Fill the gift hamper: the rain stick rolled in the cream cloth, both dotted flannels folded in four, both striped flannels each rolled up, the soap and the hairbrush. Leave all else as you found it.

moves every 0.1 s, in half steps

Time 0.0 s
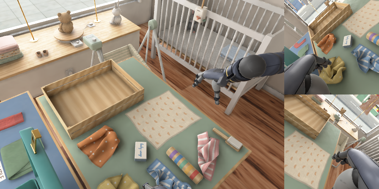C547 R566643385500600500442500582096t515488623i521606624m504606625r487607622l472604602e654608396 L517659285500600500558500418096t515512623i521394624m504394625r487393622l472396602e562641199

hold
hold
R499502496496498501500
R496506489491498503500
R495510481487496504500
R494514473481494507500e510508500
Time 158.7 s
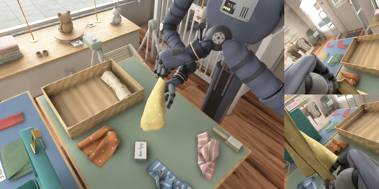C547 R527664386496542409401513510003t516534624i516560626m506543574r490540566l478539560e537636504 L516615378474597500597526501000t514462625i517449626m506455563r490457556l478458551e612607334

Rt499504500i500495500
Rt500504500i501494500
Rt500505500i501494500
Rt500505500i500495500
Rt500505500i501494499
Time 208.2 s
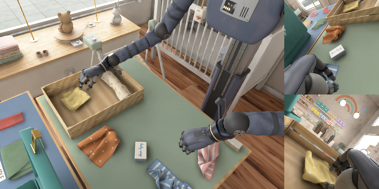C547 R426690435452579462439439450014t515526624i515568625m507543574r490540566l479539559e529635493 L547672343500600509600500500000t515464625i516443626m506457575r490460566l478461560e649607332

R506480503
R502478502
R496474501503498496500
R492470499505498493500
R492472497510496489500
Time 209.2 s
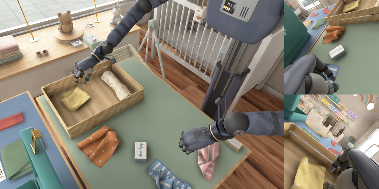C547 R424678435467590471433456440014t515526624i515568625m507543574r490540566l479539559e503610515 L547672343500600509600500500000t515464625i516443626m506457575r490460566l478461560e649607332

R491484503515496484500
R490484498515494484500
R490484496515494482500
R488484496515494482500
R488484498515494484500
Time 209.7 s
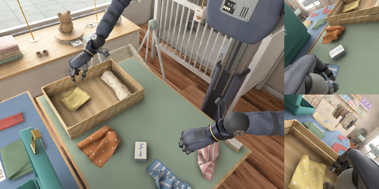C547 R421674435482597482431474432014t515526624i515568625m507543574r490540566l479539559e487587510 L547672343500600509600500500000t515464625i516443626m506457575r490460566l478461560e649607332

R490484496515496484500
R489486502512498490500
R491490503
hold
hold
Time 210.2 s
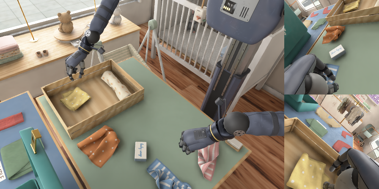C547 R419672435487598488431483430014t515526624i515568625m507543574r490540566l479539559e481576502 L547672343500600509600500500000t515464625i516443626m506457575r490460566l478461560e649607332

R502500498
R506502487498502502500t500504500i500496500
R515502472
R523504457497504504500t500504500i500495500
R529506444495506507500t500504500i501495500
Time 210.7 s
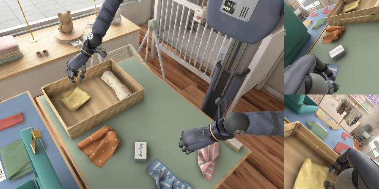C547 R423672428485598486429480432008t515530624i515563625m507543574r490540566l479539559e481577501 L547672343500600509600500500000t515464625i516443626m506457575r490460566l478461560e649607332

R532512438493506507500
R530514440493506507500i500497499
R528516444493504507500t500508498i501491498m500500498r500500498l500500499
R524520451495504507500t500501500i500498500m499500500r500500499l500499500
R517522458495502507500t500507498i501493498m500500499r500500498l500500499e508534475
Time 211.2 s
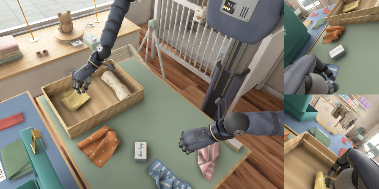C547 R429676414479596482428472436000t515536623i516555624m506543573r490540565l479539559e484588497 L547672343500600509600500500000t515464625i516443626m506457575r490460566l478461560e649607332

R509522467495500507500t499497501i499505501m500500501r500500501l500500501
R504524476495498505500
R505530481495498503500
R503536482495496505500
R500538486495496505500
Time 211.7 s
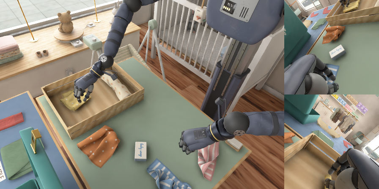C547 R431684407474594477431465436003t515534624i516560625m506543574r490540566l478539560e488598491 L547672343500600509600500500000t515464625i516443626m506457575r490460566l478461560e649607332

R500538488495494503500
R499536492497494504500
R499530496497494504500
R498522498
R500514500500498500500
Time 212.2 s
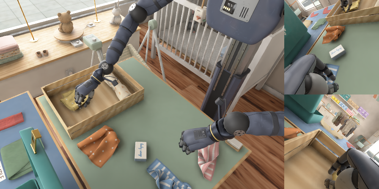C547 R430692405474593474435463434003t514534624i516560625m506543574r490540566l478539560e495610488 L547672343500600509600500500000t515464625i516443626m506457575r490460566l478461560e649607332

hold
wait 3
R498498502
R495498503500502500500
R491500507
R491500507500502500500
